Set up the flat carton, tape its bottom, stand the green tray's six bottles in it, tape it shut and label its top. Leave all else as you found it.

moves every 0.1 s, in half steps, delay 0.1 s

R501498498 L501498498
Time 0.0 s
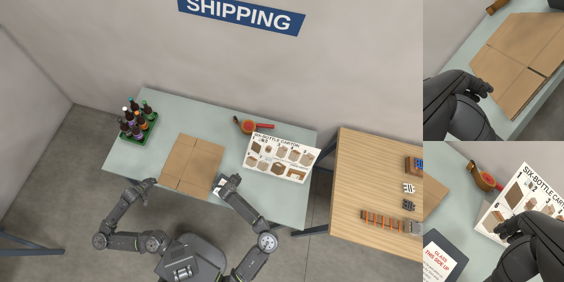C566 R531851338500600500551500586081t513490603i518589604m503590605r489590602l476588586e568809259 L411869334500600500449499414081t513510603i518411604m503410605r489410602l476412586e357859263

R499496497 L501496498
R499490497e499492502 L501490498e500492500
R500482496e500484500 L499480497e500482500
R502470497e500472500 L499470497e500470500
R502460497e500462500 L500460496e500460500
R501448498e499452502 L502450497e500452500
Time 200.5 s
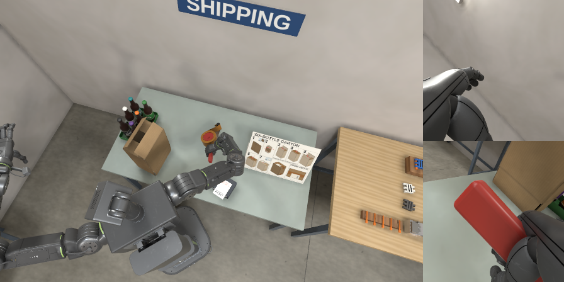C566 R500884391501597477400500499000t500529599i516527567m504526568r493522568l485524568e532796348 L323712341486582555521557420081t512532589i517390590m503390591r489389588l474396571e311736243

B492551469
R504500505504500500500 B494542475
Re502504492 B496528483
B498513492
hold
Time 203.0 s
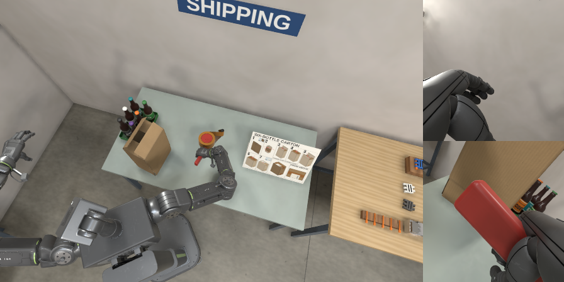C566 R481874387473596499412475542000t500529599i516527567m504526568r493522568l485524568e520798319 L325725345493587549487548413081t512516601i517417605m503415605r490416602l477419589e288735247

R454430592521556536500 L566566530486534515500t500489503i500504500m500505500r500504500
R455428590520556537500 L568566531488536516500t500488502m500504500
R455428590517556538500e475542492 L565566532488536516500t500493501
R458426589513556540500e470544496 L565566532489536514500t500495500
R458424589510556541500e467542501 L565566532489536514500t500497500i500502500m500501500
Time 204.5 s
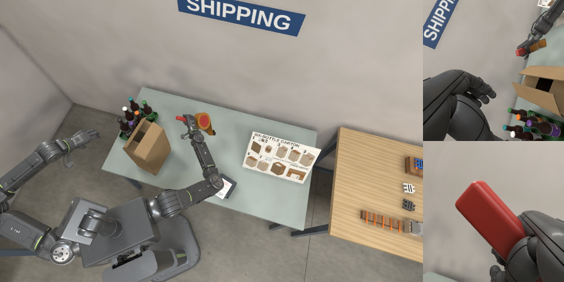C566 R457835438437555555521444580000t501529599i516527567m504526568r493522568l485524568e503814325 L362763365494594534423518439065t513499604i517422606m503422605r490421602l477421590e296734282

R456422576481536554500 L563566535498538511500
R455424575478534552500 L561566534498540511500e541534576
R451426573475530553500 L562568533499540509500e544536573
R449426572472526553500 L563568535501540510500
R448428571470522554500 L563568535502538508500
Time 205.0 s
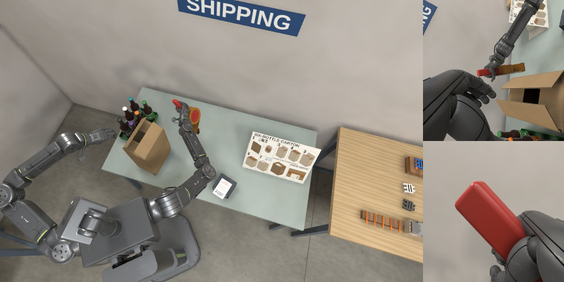C566 R448820455434537565559472576000t501529599i516527567m504526568r493522568l485524568e493812338 L375777374497594533408510463065t513499604i517423606m503422605r490421602l477421590e303740297

R444428569469518556500 L563566535503538507500
R440426569467514555500 L561566534503540507500
R436426567464510556500e426426584 L562566533504540505500
R432424566463504554500e420414583 L562568533506540506500
R434424563462502552500r500500493l502501498e414408577 L560566532507538504500
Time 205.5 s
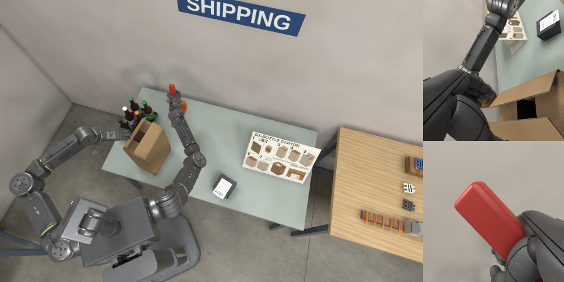C566 R437807470429525566570513571000t500529599i516527567m504526568r493522568l484524568e480804352 L387790382501594535401505488065t513499604i517423606m503422605r490421602l477421590e313750310

R440432553466498545500 L552558526505534503500
R450444540472496535500r499500493l502502499 L541546520506526501500
R466460522481496524500r499499490l502502499 L526528511504516500500
R480474506488498512500r499498489l502502499
Rl503502499 L504504498502504501500
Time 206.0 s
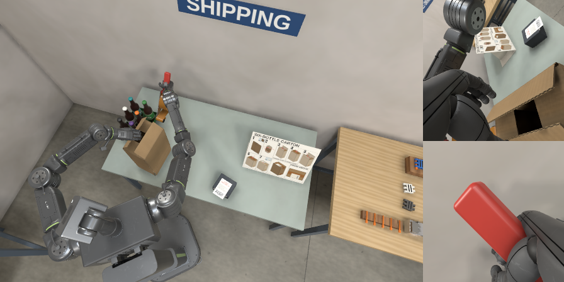C566 R428797479423517561562542566000t500530598i516527567m504526568r493523566l484525567e467790363 L396800387506593536400504507065t513499604i517423606m503422605r490421602l477421590e323759318

hold
R499494495497500498500
hold
R499496495494500499500
hold
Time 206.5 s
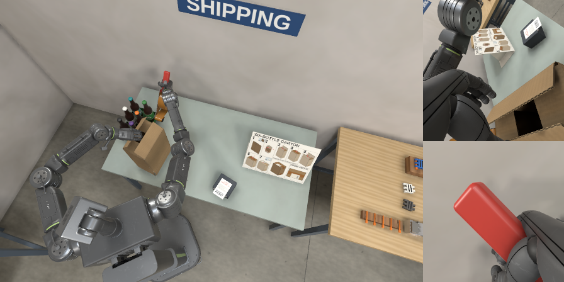C566 R426796479422517560561545566000t499530598i516527567m504526567r493523566l483526568e466788364 L397801387506593537400503509065t513499604i517423606m503422605r490421602l477421590e324760318

hold
hold
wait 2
R498494492 L499498495
R497492489 L495498492
hold
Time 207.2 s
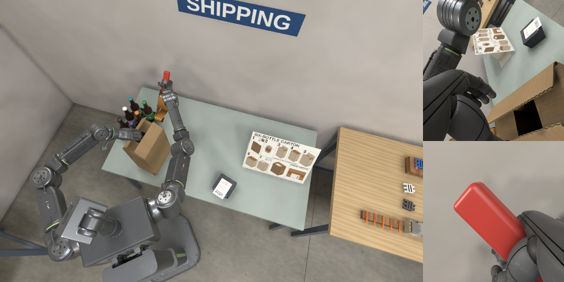C566 R426796479422518560561546565000t499530598i516527567m504526567r493523566l483526568e466787364 L396801387506593537400503508065t513499604i517423606m503422605r490421602l477421590e324760318

hold
hold
R500496493
R500496493
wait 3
Re479504499
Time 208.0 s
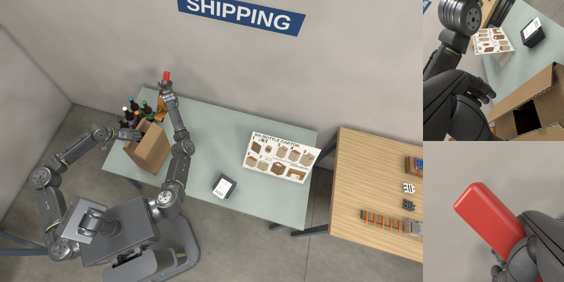C566 R426796479422518560561546565000t499530598i516527567m504526567r493523566l483526568e466788364 L396801387506593537400503508065t513499604i517423606m503422605r490421602l477421590e323760318

hold
hold
hold
hold
hold
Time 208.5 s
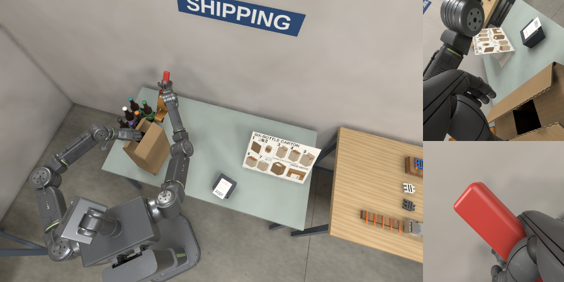C566 R426796479422518560561546565000t499530598i516527567m504526567r493523566l483526568e465789364 L396801387506593537400503508065t513499604i517423606m503422605r490421602l477421590e323760318

L499510495501500498500
L497526493
L497546493499502497500
L497560493e501534498
L497564493
L499564495
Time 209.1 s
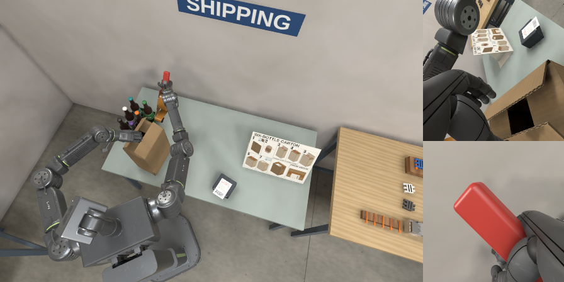C566 R426796479422518560561546565000t499530598i516527567m504526567r493523566l483526568e465789364 L396806387507593537401504509065t513499604i517423606m503422605r490421602l477421590e323764317

L499562495
L499560495
L499556495
L499552495t501498500
L498544496i501500500
